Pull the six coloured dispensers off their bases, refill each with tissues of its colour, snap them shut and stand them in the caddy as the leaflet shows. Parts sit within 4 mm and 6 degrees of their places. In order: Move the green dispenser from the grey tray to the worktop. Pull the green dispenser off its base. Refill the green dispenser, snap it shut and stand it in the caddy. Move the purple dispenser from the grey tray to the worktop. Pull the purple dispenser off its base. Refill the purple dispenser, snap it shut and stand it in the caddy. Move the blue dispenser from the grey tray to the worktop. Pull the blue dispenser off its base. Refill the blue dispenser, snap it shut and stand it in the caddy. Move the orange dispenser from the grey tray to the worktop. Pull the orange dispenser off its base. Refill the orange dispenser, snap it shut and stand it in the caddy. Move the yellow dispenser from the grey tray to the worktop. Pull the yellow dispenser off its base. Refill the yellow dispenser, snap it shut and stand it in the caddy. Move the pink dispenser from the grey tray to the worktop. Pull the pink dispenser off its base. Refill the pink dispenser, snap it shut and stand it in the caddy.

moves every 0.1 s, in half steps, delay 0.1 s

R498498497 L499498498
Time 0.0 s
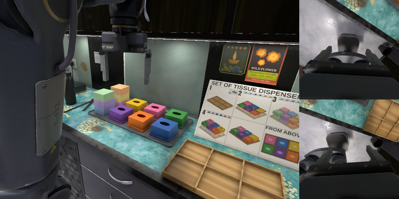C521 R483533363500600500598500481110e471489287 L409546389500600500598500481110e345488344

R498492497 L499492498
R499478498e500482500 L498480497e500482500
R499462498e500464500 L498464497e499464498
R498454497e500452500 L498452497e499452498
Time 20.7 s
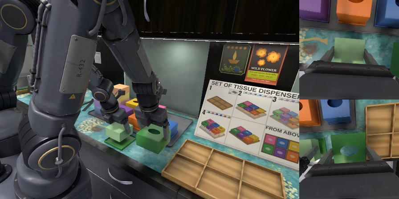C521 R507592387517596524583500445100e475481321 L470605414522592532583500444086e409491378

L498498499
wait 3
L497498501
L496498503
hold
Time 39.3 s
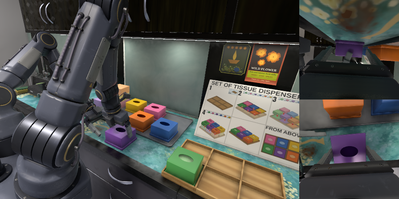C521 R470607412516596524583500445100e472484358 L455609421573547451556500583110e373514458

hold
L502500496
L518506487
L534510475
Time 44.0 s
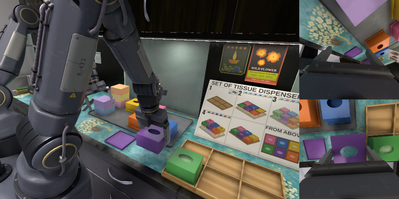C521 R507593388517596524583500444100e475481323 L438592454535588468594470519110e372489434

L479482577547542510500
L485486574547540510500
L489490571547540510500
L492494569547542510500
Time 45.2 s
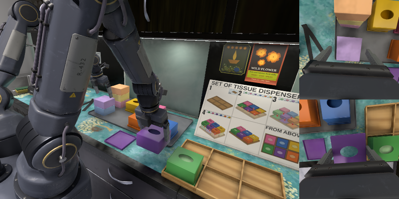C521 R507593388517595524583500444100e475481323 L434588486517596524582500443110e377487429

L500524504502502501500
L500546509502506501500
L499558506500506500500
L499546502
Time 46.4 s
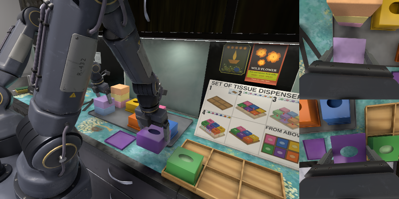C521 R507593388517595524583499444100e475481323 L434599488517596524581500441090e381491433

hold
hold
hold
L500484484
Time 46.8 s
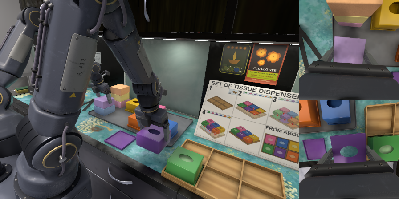C521 R507593388517596524583499444100e475481323 L434599488517596524581500441086e381491433

L503472465
L507474433
L511490408500498500500
L520500395
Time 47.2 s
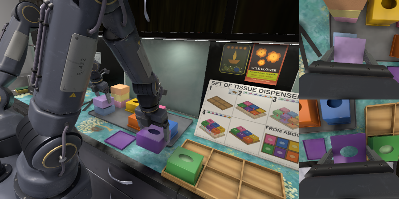C521 R507593388517596524583499444100e475481323 L435595479517596524581500441086e380488428

L530504394499498502500
L538508400
L546512402
L550516404
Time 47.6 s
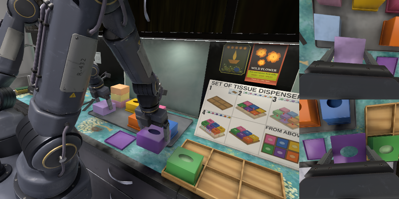C521 R507593387517596524583499444100e475481323 L442596458516596524581500442086e385484417

L552516403
L555516407500498500500
L558516406
L558516409
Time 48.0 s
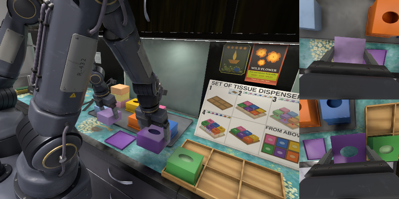C521 R507593387517596524583499444100e475481323 L453600438516596524582501443086e395484406

L559516411497500501500
L557516415
L552516424
L538512443
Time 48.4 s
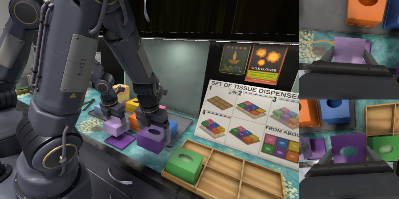C521 R507593387517596524583500444100e475481323 L466604421515596523582501443086e406488394

L527508458
L511502479
hold
hold
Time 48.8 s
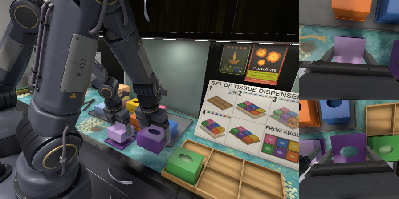C521 R507593387517596524583500444100e475481323 L471605413515596523582501443086e410491389

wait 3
L497498501
hold
hold
L496510500500496500500
L495522497501494498500
L495526497
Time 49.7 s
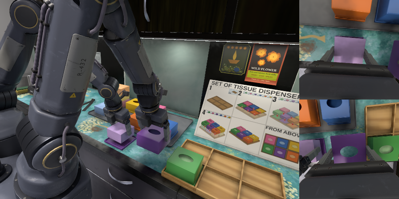C521 R507593387517595524583500444100e475481323 L471606413515596523582501443086e410491389

L496522498498498499524
L497512501
hold
L498500499
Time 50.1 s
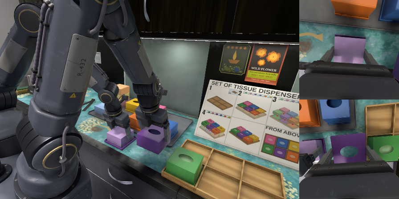C521 R507593387517595524583500444100e475481323 L470610413515596523584500445086e413493388

hold
hold
hold
hold
L498474499
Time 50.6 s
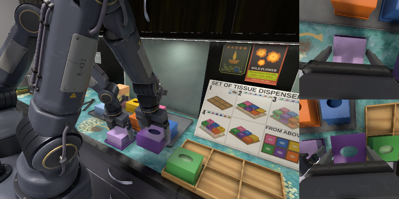C521 R507593387517596524583500444100e475481323 L470611413515596523584500445110e413493388

R494498503 L495448502
R475498514 L480430512
R453498529 L457430525
R428498545 L433454541
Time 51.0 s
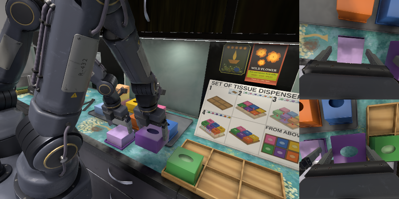C521 R504593389517595524583500444100e475481324 L468600415515596523584500445110e407489389

R412498557 L414484554
R402498563 L406502561
R401498565502498501500 L403504561
R407498559e502502556 L404504560
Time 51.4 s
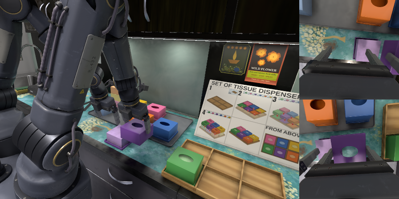C521 R487593401517595524583499444100e475481331 L451597426515596523584500445110e395482395

R416498555 L408502557
R433498544 L417502553
R453498529 L432502543
R475498512 L458502523502500501500
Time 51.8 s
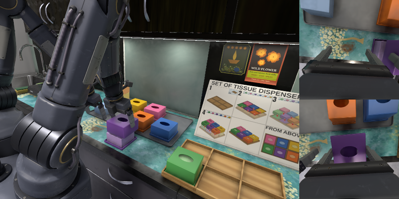C521 R472593411517595525583500445100e474481342 L434598437515596523584499445110e384479403

R491498504 L483500507
hold
hold
L500498500
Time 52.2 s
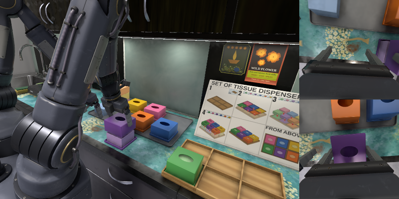C521 R470593412516595525584500445100e474481344 L430598439515596523584500445110e381478404

R499498497501500498500
R498506499 L498500499496496498500
R497518501 L496500498490490497500
R497530501498500499500 L496502498481484497500
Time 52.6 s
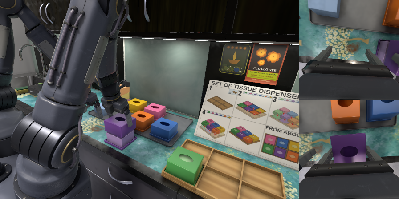C521 R470594413517595525583500445100e473481345 L430598439515596522585499447110e381478404

R498534499494500499500 L495504497475478496500
R499534497492500498500 L493504496472476494500
R499532497492500498500 L494504494470474493500
R497528496492500498500 L496504495470474493500
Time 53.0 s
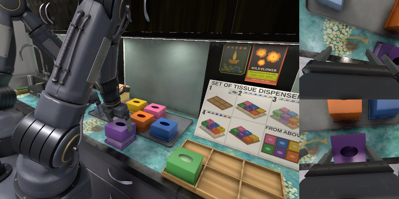C521 R470601413518596521584497445100e474483352 L429599439516598507591488461110e377479412

R499520497 L496504495472474494500
R500512500500500500500 L496502495472474494500
R498506504 L496502495470474493500
R497504505504500500500 L497502496470474493500
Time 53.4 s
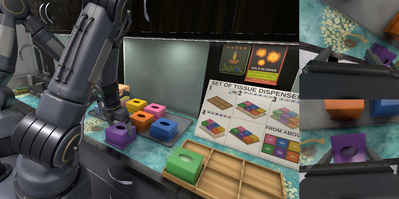C521 R470605413518596519583495445100e474485358 L429600438521597490596478483110e373482420

R499504502509500500500 L495502497470474493500
R498508495511500501500 L496502495472474494500
R498512495508500502500 L497502496472474494500
R499514497 L499500497469474495500
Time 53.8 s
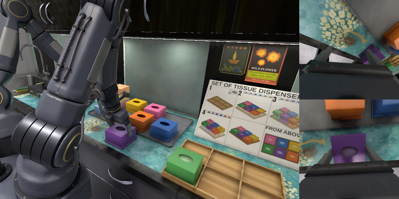C521 R470607413518595524583499445100e473485358 L428601438529592475596472506110e369485427

R499516497502500501500 L498500499470474493500
R499520497 L498500499476480494500
L498500499488490498500
hold
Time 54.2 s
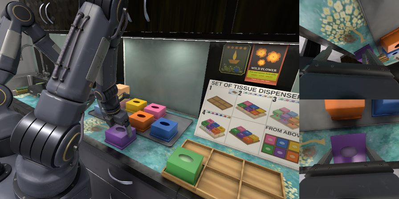C521 R470607413518595526584500445100e472484359 L428601438537585463592471527110e367488434

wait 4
L501498498
hold
hold
hold
R499476497500500500500 L499500497490490497500
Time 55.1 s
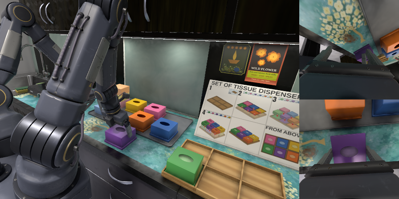C521 R470607413518595526584500445100e472484359 L428601437537585463592472527110e367488434

R505434496 L499500497478478495500
R526404482 L496500498470472493500
R549410460 L496498498470474493500
R573436444 L498500499470474493500
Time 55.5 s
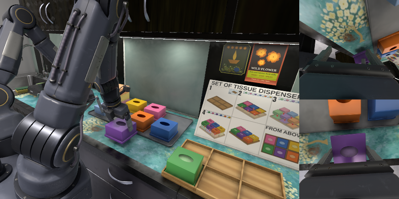C521 R472597412518595526584500445100e473481347 L428601438544579458587473541110e365490437

R588462434 L500500500472474494500
R598482428 L499500502469472495500
R599492426500502500500 L498498499469474495500
R598498428 L497500501470474493500
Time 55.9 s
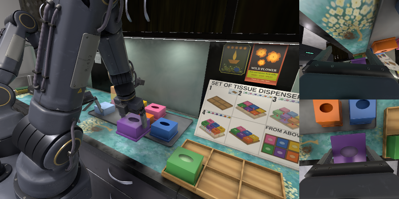C521 R489587399517595527584500445100e472479326 L428601438556567451576481562110e362495443

R599498426 L499500502472474494500
R595498429 L498500504473476495500
R596500427 L498498504476478494500
R598500428 L497500501480482494500
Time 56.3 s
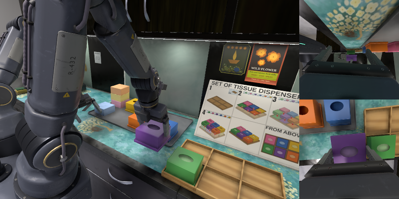C521 R509587385517595527583501444100e470479318 L428601438567555450563492577110e359499448

R599500426498500499500 L497500501486486497500
R599500426 L498498499492492498500
R595500429
R597498430
